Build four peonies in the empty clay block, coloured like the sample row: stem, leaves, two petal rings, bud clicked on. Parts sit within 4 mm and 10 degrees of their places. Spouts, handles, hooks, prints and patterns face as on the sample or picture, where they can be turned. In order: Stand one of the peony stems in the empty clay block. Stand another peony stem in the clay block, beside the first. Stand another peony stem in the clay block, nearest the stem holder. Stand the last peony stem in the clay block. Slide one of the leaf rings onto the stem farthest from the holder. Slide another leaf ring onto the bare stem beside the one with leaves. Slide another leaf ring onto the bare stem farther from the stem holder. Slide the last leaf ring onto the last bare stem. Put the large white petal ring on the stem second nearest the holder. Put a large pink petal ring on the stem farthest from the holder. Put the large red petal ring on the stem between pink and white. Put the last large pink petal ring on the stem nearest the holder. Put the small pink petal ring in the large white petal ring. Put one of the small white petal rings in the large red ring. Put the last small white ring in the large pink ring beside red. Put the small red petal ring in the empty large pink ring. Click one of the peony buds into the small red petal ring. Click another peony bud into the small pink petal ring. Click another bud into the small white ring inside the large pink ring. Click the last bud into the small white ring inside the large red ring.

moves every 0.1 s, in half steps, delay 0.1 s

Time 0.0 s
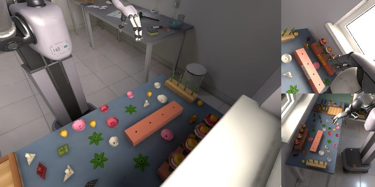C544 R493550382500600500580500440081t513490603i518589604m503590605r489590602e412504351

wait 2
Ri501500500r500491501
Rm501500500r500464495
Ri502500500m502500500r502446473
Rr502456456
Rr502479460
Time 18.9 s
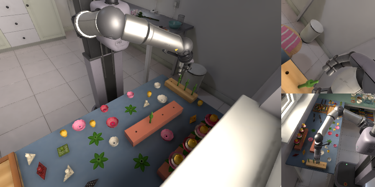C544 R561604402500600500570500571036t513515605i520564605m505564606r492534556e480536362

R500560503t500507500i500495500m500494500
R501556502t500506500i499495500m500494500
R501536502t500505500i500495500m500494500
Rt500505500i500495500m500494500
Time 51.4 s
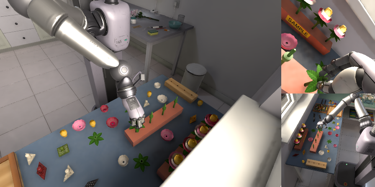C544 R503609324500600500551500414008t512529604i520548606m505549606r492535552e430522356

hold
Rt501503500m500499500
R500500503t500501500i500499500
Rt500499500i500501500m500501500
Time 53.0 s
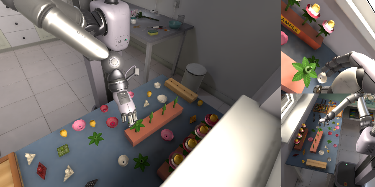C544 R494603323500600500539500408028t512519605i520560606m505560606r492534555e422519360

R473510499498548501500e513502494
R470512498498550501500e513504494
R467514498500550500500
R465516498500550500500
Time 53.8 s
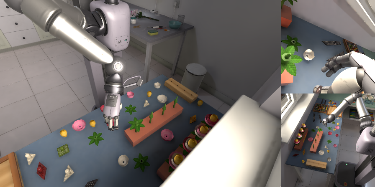C544 R483608322501600500485500401028t512519605i520560606m505560606r492534555e426520358

R459522497498548501500
R465520498500548503500e512512490
R467518498501550502500
R470518498500550500500
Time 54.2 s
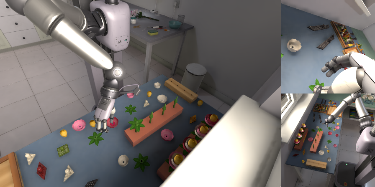C544 R476612321500600500457500410028t512519605i520560606m505560606r492534555e428521357

R472516500500550500500
R474516500500548500500
R474518500500546500500
R461534496500534500500e497524487
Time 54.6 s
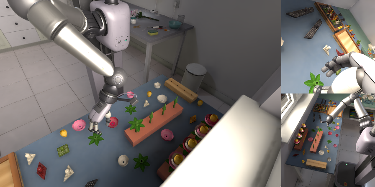C544 R471615321500600500432500426028t512519605i520560606m505560606r492534555e431524355

R448554496500522500500e483532485
R452564498
R469558500
R487538500
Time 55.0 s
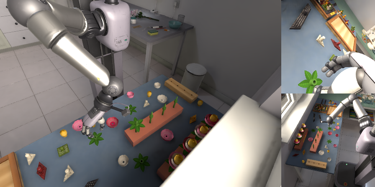C544 R462625320501600500421501439028t512519605i520560606m505560606r492534555e430529353

hold
hold
hold
hold
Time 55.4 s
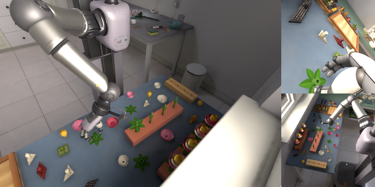C544 R461628320501600500421501439028t512519605i520560606m505560606r492534555e430530352

R500516503t500506500i500494500m500494500
R500532503
R500530503t500506500i500493500m500494500
R501516502t500505500i500493500m500493500
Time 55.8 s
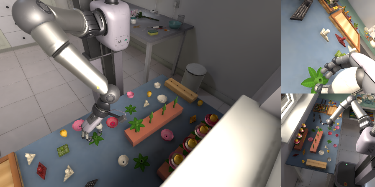C544 R461632320500600500421501439018t513525605i520554606m505555606r492534555e432532351

Rt500505500i500493500m500494500
Rt500500499i500493500m500494500
Ri500493499m500494499
R501500502i499497499m500494499
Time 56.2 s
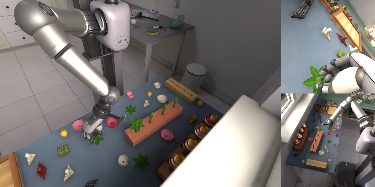C544 R461632320500600500421500439010t513525604i521547606m505547606r492534555e433533351

R501484502t500501500i499498499
R501464502t501505499i499498499m500500499r500500499e482484510
R505434503e473470517
R512410506t500505499r500500498e471460524
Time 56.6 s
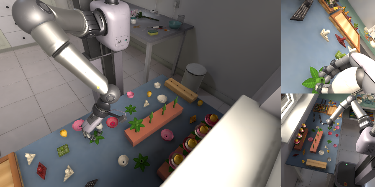C544 R462628320501600500421501439009t513525604i520546605m505546605r492534555e430530352

R529394510t500503500e480452526
R545390515500498500500e496452527
R555404517500490503500e508458522
R561424518500478503500
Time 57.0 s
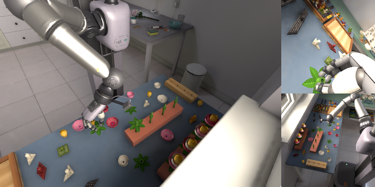C544 R468610322501600500422500437009t512525605i520546606m505546605r492534553e428522357

R565442519500466500500
R570454520500460500500
R581462524500456500500
R594466527500454500500e542482507
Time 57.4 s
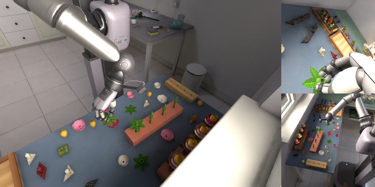C544 R478602324500600500435500424009t512525605i520546606m505546605r492534553e431518359

R605470530500454500500e548486505
R608472531500454500500
R599478530500454500500
R588482526500454500500
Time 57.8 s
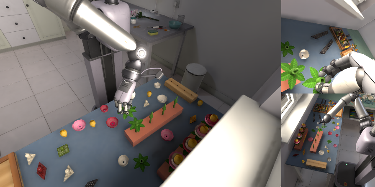C544 R495597329499600500458500409009t512525605i520546606m505546605r492534553e439515360

R575488522500454497500
R564494518500458497500
R568506520500470500500e537508498
R573516523500484500500e560514498
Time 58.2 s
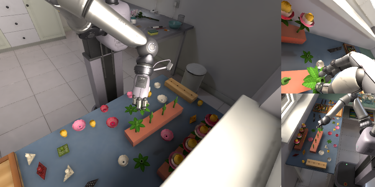C544 R510595333500600500485500401009t512525605i520546606m505546605r492534553e447514361

R562530519
R539538512
R515530506
R503516503
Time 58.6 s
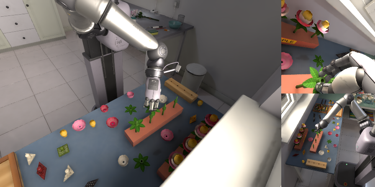C544 R518601335500600500488500401009t512525605i520546606m505546605r492534553e456517360

R500504503
hold
hold
R500502500500506500500
R499506498500510500500
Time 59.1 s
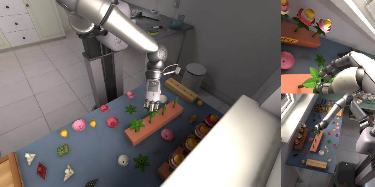C544 R518602335500600500488500401009t512525605i520546606m505546605r492534553e456517360

R500510500500510500500
R500512500
R501518502
R501522502
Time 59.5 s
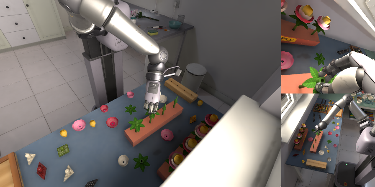C544 R518604335500600500483500402009t512525605i520546606m505546605r492534553e458519360

R501524502
R500522503
R500518503
R500514503
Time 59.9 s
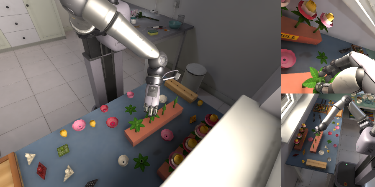C544 R518608335500600500483500402009t512525605i520546606m505546605r492534553e460520360

hold
hold
hold
Ri500499500
R501500502t500501500
